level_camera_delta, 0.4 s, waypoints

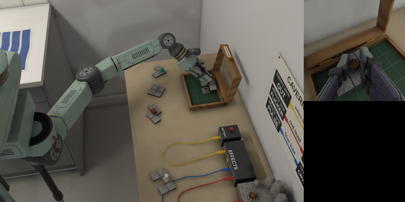R 180 1107 1101, 71 64 -30, -38 -1 -93, 17. Camera 1976, -4 75 66, 100 6 0

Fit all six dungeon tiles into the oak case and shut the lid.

R500509500500500500493
